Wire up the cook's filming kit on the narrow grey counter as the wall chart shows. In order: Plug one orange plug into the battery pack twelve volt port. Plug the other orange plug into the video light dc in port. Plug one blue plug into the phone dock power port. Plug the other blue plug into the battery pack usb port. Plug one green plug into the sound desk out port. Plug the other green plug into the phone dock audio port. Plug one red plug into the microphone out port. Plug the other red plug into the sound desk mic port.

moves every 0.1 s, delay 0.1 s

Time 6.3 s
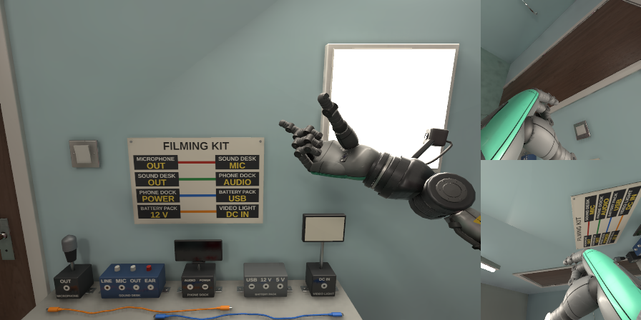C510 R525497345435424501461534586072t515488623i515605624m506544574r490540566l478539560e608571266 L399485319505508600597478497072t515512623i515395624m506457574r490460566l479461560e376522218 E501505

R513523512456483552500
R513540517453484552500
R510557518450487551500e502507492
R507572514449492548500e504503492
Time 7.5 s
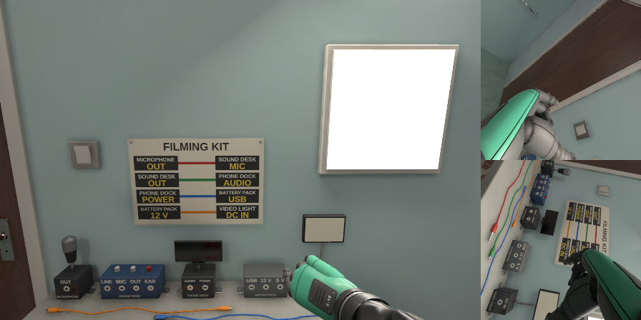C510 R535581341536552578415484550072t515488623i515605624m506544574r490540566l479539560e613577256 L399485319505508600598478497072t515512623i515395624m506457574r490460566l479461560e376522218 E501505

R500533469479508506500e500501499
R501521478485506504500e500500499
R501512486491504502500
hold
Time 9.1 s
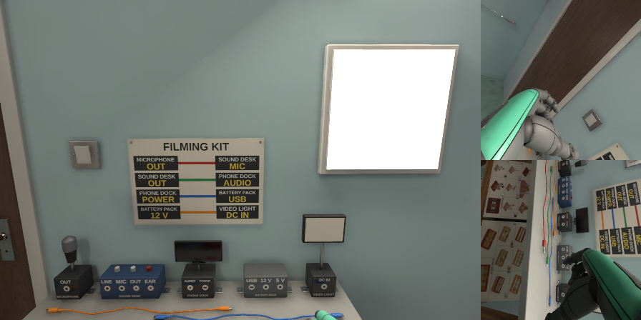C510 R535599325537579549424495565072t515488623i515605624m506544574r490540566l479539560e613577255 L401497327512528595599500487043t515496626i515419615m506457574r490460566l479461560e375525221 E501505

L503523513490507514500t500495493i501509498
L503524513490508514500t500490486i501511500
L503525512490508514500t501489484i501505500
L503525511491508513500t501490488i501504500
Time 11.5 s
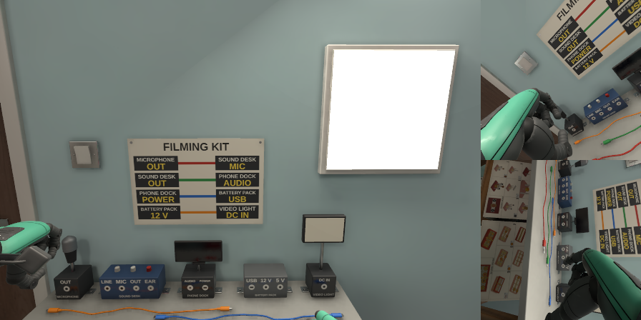C510 R535599325537579549424495565072t515488623i515605624m506544574r490540566l479539560e613577255 L410568342486589543506544411009t517471607i518436608m506457575r490460566l479461559e374528226 E501505

L506526496495513512500
L506527496495513512500
L506526495496514512500
L507525495496514512500
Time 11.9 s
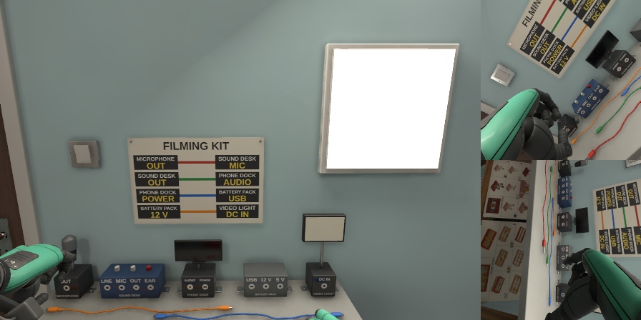C510 R535598325537579549424495565072t515488623i515605624m506544574r490540566l479539560e613577255 L412579340477589540481536409009t517471607i518436608m506457575r490460566l479461559e374527227 E501505

L507525494496514512500
L508526493497514512500e501497506
L508526492497514511500e501498506
L508525492497515511500
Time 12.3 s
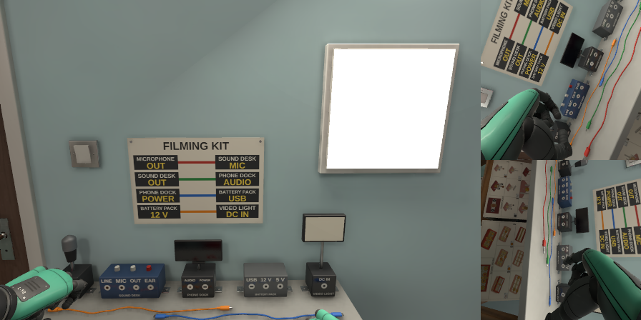C510 R535599325537579549424495565072t515488623i515605624m506544574r490540566l479539560e613577255 L415590337470586541456526414009t517471607i518436608m506457575r490460566l479461559e374527229 E501505

L508525492497515511500
R500499500 L509524491498515510500
L509523490499515509500
L508521491499514509500
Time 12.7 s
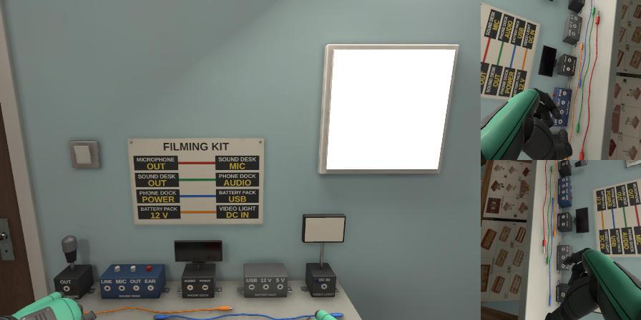C510 R535599325537579549424495565072t515488623i515605624m506544574r490540566l479539560e613577255 L418600334465582545437515424009t517471607i518436608m506457575r490460566l479461559e374528232 E501505

L506516493499510507500
L504510496499507504500
L502505498
L501501499
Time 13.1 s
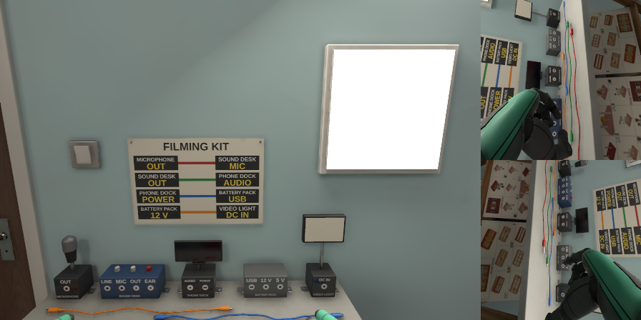C510 R535599325537579549424495565072t515488623i515605624m506544574r490540566l479539560e613577255 L421608331465579550423506437009t517471607i518436608m506457575r490460566l479461559e374529234 E501505

L500499499500500500500
L500499500
hold
L500500500
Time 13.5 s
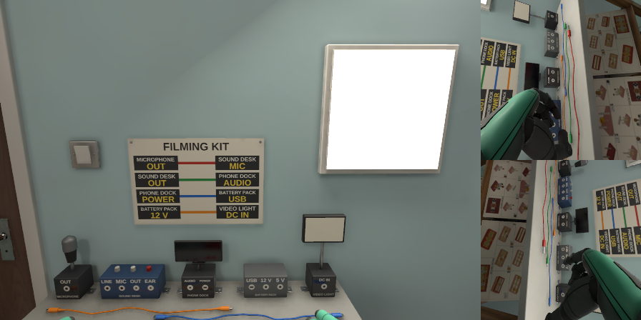C510 R535599325537579549424495565072t515488623i515605624m506544574r490540566l479539560e613577255 L422609331465579551422505438009t517471607i518436608m506457575r490460566l479461559e374529234 E501505

hold
hold
B504506500
B511516500
B519527501
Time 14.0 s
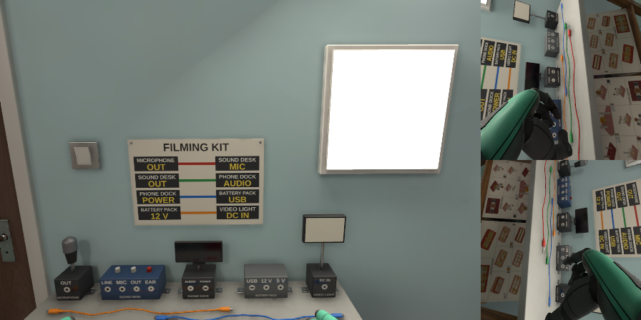C509 R534599325536579550424494565072t515488623i515605624m506544574r490540566l479539560e612577255 L421608331465578551422505438009t517471607i518436608m506457575r490460566l479461559e374529234 E501505

B525537501
B530545501
B533549501
B535551501
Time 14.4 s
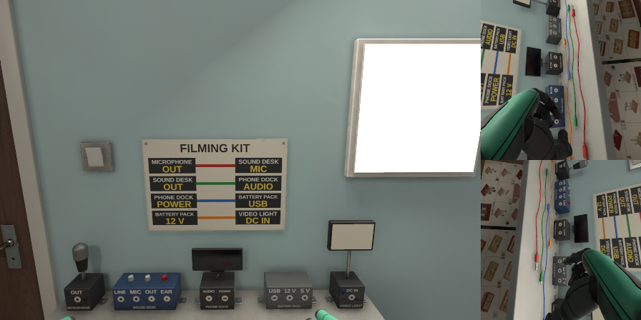C510 R535599325537579549424495565072t515488623i515605624m506544574r490540566l479539560e616577253 L422609331465579550422505437009t517471607i518436608m506457575r490460566l479461559e377529232 E501505

B534551501
B532548501
B528541500
B523533500
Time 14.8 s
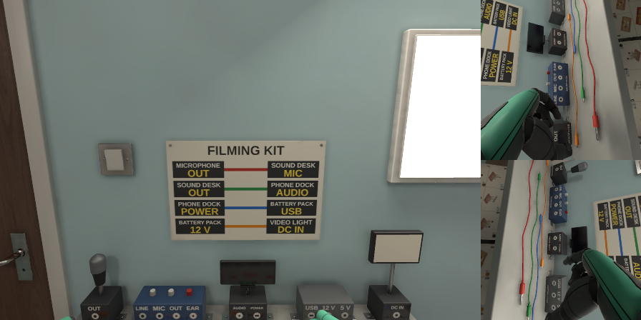C510 R535599324537579549424495565072t515488623i515605624m506544574r490540566l478539560e616577253 L422609331465579550422505437009t517471607i518436608m506457575r490460566l479461559e377529232 E501505

B516523501
B508512501
hold
hold
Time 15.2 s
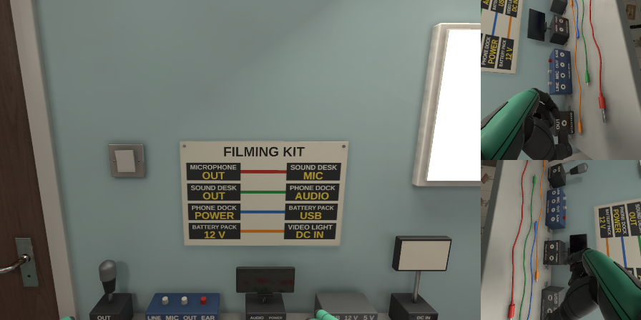C510 R535599324537579549424495565072t515488623i515605624m506544574r490540566l479539560e614577254 L422609331465579550422505437009t517471607i518436608m506457575r490460566l479461559e375529233 E501505

hold
hold
hold
hold
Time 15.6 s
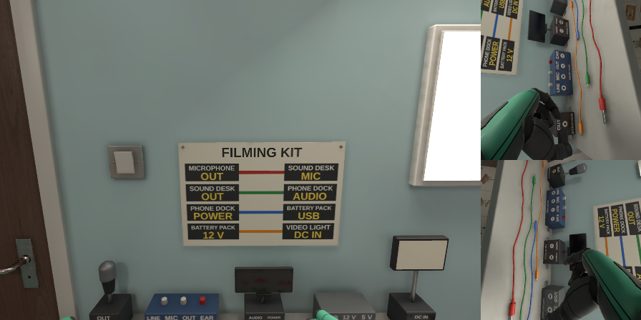C510 R535599325537579549424495565072t515488623i515605624m506544574r490540566l479539560e613577255 L422609331465579550422505437009t517471607i518436608m506457575r490460566l479461559e374529234 E501505

hold
hold
hold
E500509
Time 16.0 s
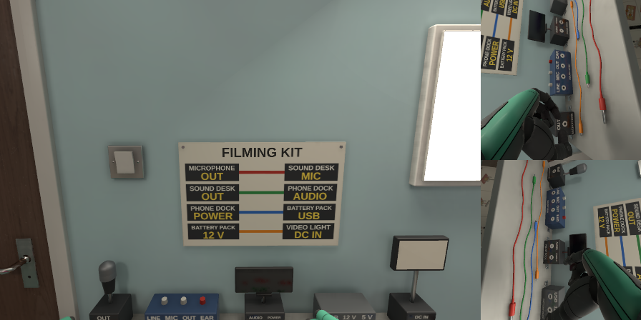C510 R535599325537579549424495565072t515488623i515605624m506544574r490540566l479539560e613577255 L422609331465579551422505437009t517471607i518436608m506457575r490460566l479461559e374529234 E501505

E499532
E498564
E497590
E496598
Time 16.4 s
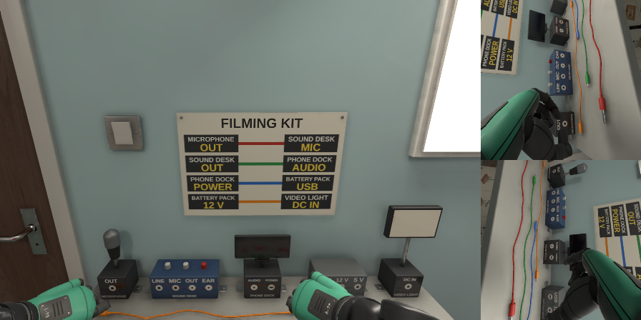C519 R534595325537579550424495565072t515488623i515605624m506544574r490540566l479539560e613573255 L421605331465579550422505437009t517471607i518436608m506457575r490460566l479461559e374525233 E501514

E497584
E498553
hold
hold
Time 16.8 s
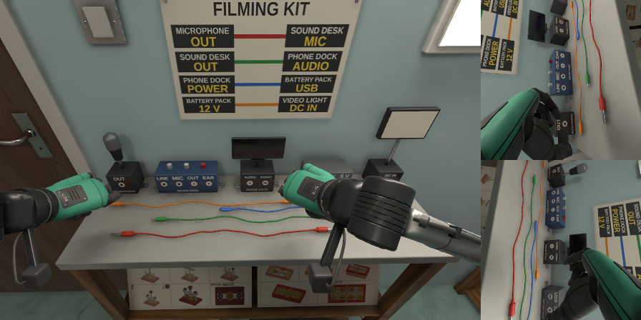C538 R533586327536579550423495564072t515488623i515605624m506544574r490540566l479539560e613564259 L420596332464579550423505436009t517471607i518436608m506457575r490460566l479461559e374516234 E500533

hold
hold
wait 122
R500502502t500502501i500492502 L501501502
R500505505500501500500t500507502i500487502 L501503505500499500500
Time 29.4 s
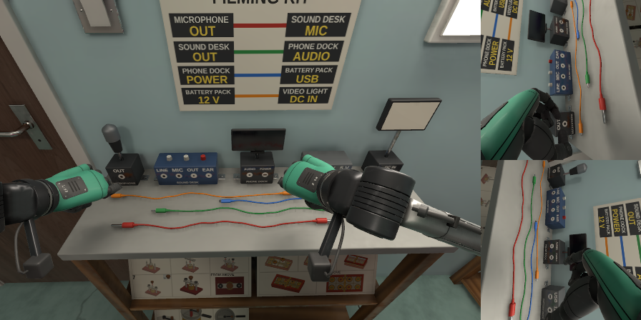C539 R533586328536579550423495564072t515488623i515605624m506544574r490540566l479539560e612564259 L420596332464579550423505436009t517471607i518436608m506457575r490460566l479461559e374516235 E500534

R500508509500502500500t500512501i500484497 L502504509500498500500
R500509512500503500500t500513501i500488494 L502505511500497500500
R501510513500503500500i500490487 L501506511500497500500
R501510512500502500500t500506497i501489485 L501506511500497500500e501509512
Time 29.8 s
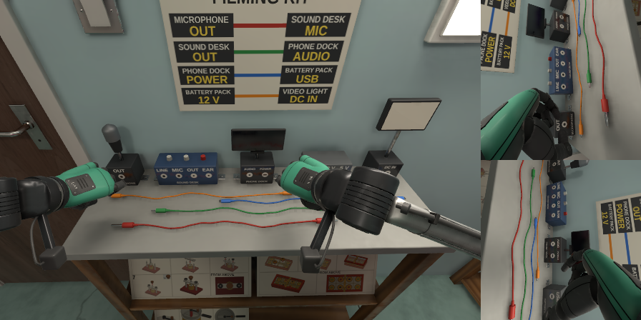C539 R533589332538579549425495566049t515501625i515586621m506544574r490540566l479539560e611566260 L420598336462579548425505434009t517471607i518436608m506457575r490460566l479461559e374520238 E500534

R500510512500502500500t500506492i501490489 L501505512
R501510512500503500500t500509486i502490495 L502506512501498500500
R501510512t500510484i501490499 L502505512501497500500
R501510512501502500500t501511489 L503506511500497499500
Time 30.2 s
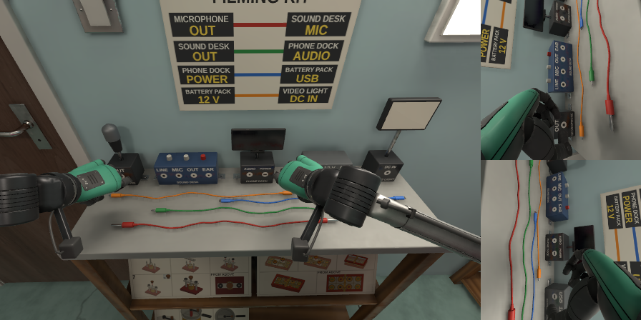C539 R534594337540579547428495569032t516511615i517572608m506544574r490540566l479539560e608568262 L420600341460579547428505431009t517471607i518436608m506457575r490460566l479461559e375521244 E500534

R501510513501503500500t501511495i500495500 L502505512500497499500
R500511512500503500500t501511498i500496500 L502506511500498500500
R500511512500502500500t501510499 L501506511501498500500
R500510512500502500500t500498499i500498499 L501507511501497500500
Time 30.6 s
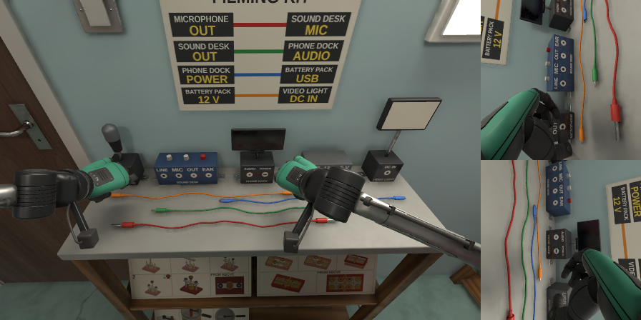C539 R534598342542579545431495572015t516525606i517565608m506544574r490540566l479539560e606570263 L421603346458579545431505428009t517471607i518436608m506457575r490460566l479461559e378520251 E500534

R501510512500503500500t500502499i501492497m500500498r500500498l501501498 L501507511500497500500
R501510512501503501500t501500500i500499500m500500501r499500500l500501500 L501507511500497500500
R500511512501502501500t501502501i500501501m500500501r500500501 L501507510500497500500
R501511512500502500500t501503501r500500501l500500501 L501507510501498500500e508499514
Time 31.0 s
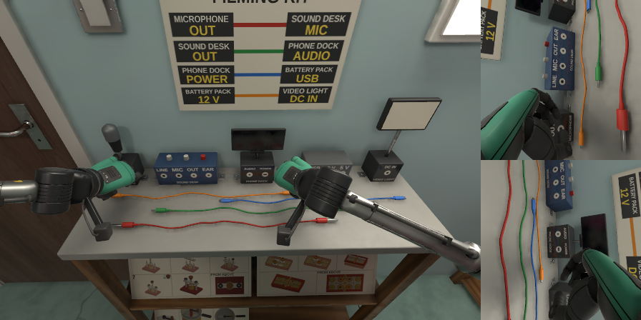C539 R534602347543579544433495574010t517527606i518561606m506544573r490540565l479539559e603573265 L421606350457579543434505425009t517471607i518436608m506457575r490460566l479461559e381520258 E500534

R500511511500503500500t500503499i501497499m500500499r500500499l501500499 L501507510501498500500e509497514
R500511511500503500500t500502500i500501500m501500500r500501500l501500500 L501508509500497500500e509499514
R500512511500502500500m500500501r500500501 L501509509500497500500e509501514
R500510511501502500500i499502501m500500501r500500501 L501509509500497500500e510498514
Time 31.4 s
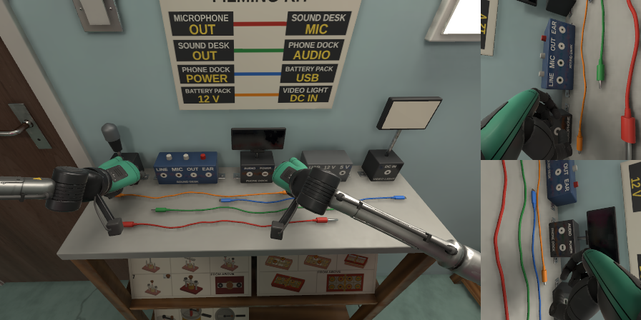C539 R535608353545579542436495577009t518530606i518563607m507544574r490540566l479539559e599575266 L421609355455579541438505422009t517471607i518436608m506457575r490460566l479461559e385519264 E500534

R500512510500503500500 L500510508500497500500e510501514
R500512510500503500500 L500509508501497500500e510501513
R500512510500502500500 L500509508500498500500e510500512
R500511510501502500500 L501509507500498500500e510502512
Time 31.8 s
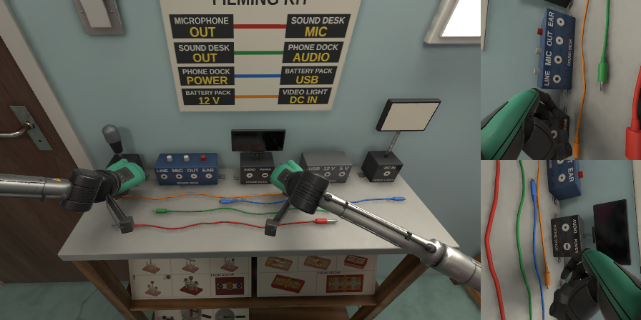C539 R535614357546579540440495579009t518530607i518564608m506544575r490540566l479539560e596576268 L421614359453579540441505419009t517471607i518436608m506457575r490460566l479461559e389520270 E500534

R500507508501502500500 L501505506e509501510
R499505504 L501504503500499500500e507498507
L500501501
hold
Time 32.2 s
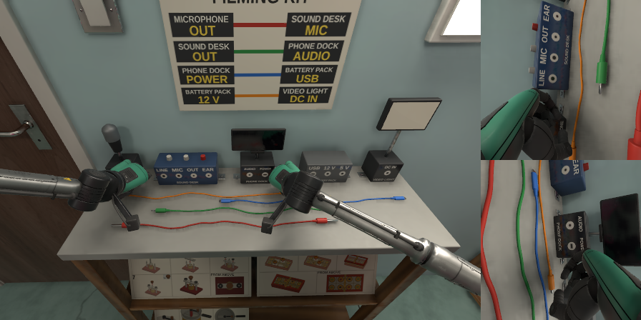C539 R534617360547579540441495581009t518530607i518564608m506544575r490540566l479539560e593578269 L421617361452579538443505418009t517471607i518436608m506457575r490460566l479461559e393520274 E500534

hold
hold
R495500502 L495501499
R490501504 L489502498500499500500
R486503505 L485504498
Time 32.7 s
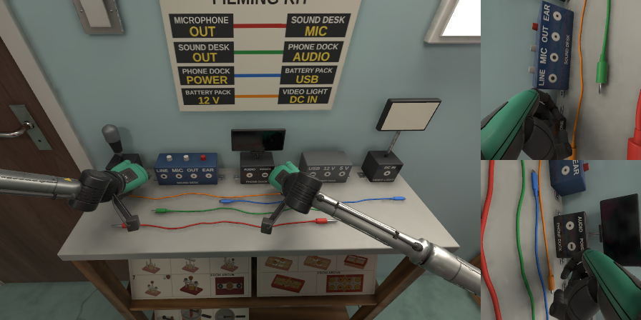C539 R534617360547579540441495581009t518530607i518564608m506544575r490540566l479539560e592578270 L421617361452579539443505418009t517471607i518436608m506457575r490460566l479461559e392520274 E500534

R486505505500499500500 L485507499
R490510504 L490511499e500505502
R496513502 L496513499e505502507
R499511501 L500510500501500500500
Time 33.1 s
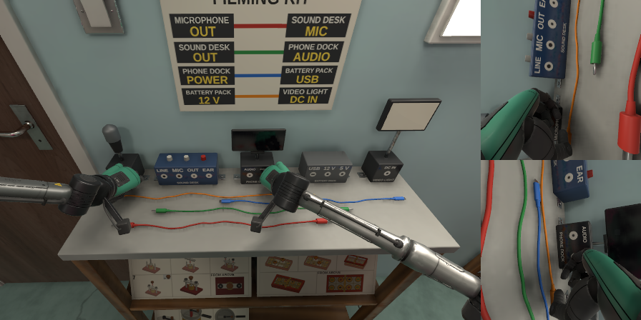C539 R529619362547579540441495580009t518530607i518564608m506544575r490540566l479539560e588580272 L415619360452579538444505418009t517471607i518436608m506457575r490460566l479461559e391522273 E500534

R501507500500501500500 L500506500501499500500
R500503498500505501500 L499503499500495499500
R501502497499510503500 L499502497499490498500t501500500
R501501497498513504500e490502503 L499502496498487497500
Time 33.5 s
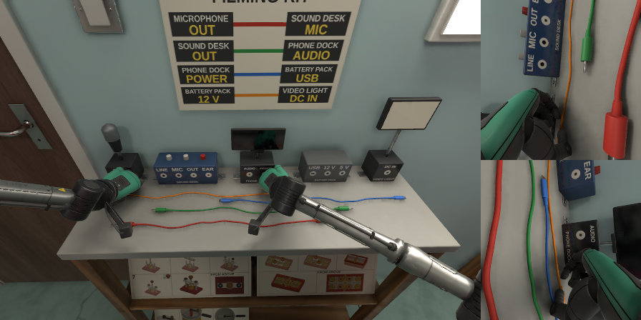C539 R528622362548579538443495582009t517530606i518564608m506544575r490540566l479539560e586581272 L415623360451579537446506416009t516470606i518436608m506457575r490460566l479461559e392523275 E500534

R502501497498514504500 L499501496498486496500
R501501497499515503500 L499501496498485496500
R501501496499515503500t502499501 L499502496499485496500t502502501
R501501496498515504500 L499502496499485496500
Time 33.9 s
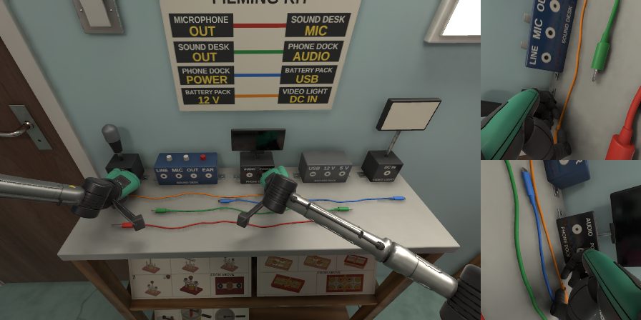C539 R529623361550583527461494592008t516531606i518564608m506544575r490540566l479539560e581583273 L414623358449582525464506407008t516469606i518436608m506457575r490460566l479461559e395522277 E500534

R502501497498515504500t502498501 L498502496498486496500t503502502
R502501497499514503500t502498501 L498502496498486496500
R501501497499512502500 L499502496499488497500t503503502
R501501497499507501500 L500502497499493499500
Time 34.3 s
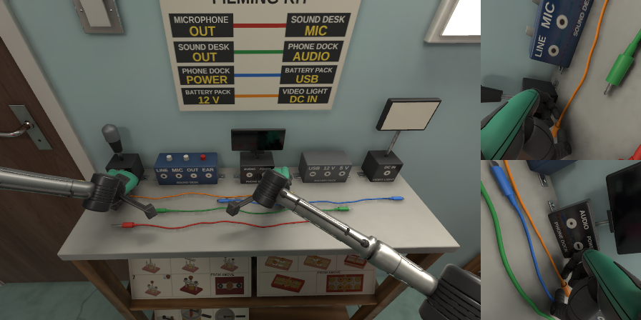C539 R530623359549586514482494598008t517531606i518564608m506544575r490540566l479539560e576584274 L413623356450586513485506401008t517469606i518436608m506457575r490460566l479461559e397522279 E500534

Rt502497502 L500502498t503504502
L500502499500499500500
Rt502497502 Lt502504503
hold
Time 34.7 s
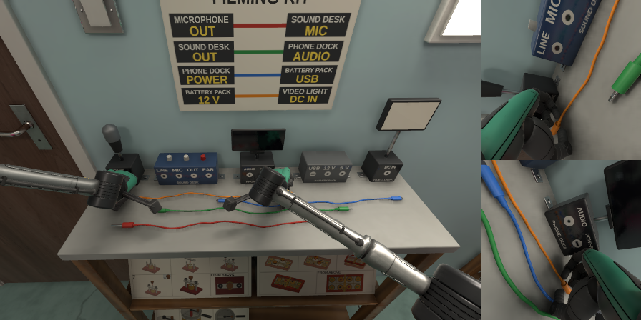C539 R530623358549587510488495599008t517531606i518564608m506544575r490540566l479539560e575585274 L413623356450586509492506400008t518470606i518436608m506457575r490460566l479461559e398522280 E500534

R500502500500501500500t501500501i500497500 Lt501500502i500503500
R501502500500503500500t500504501i500495500 L499502499500497500500t500497500i500505500
R501501500500505500500t500504500i501495500 L498502500500494500500t500496500e506500505
R501501501500504500500i501495500 Li501505500
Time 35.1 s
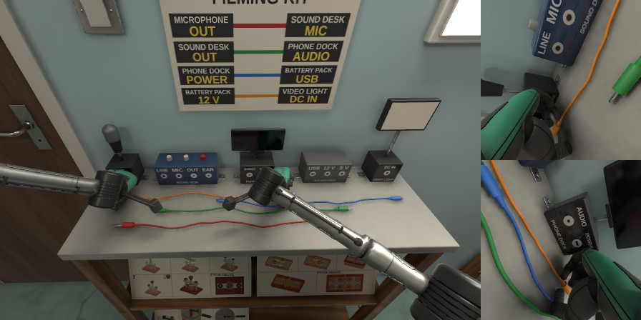C539 R530623359549587509490495599006t517531606i518562608m506543575r490540566l479539560e574585274 L413623356450586508494506400006t518468606i518438608m506457574r490460566l479461559e398522280 E500534

Rt501502500i501495500 L499501501500498500500i501505500
Rt501502500i501495500 L500501500t500498500i500505500
R500501499500500499500t500502500i500495500 Lt500498500i500505500
Rt500503500i500495500 Lt500497500i500505500
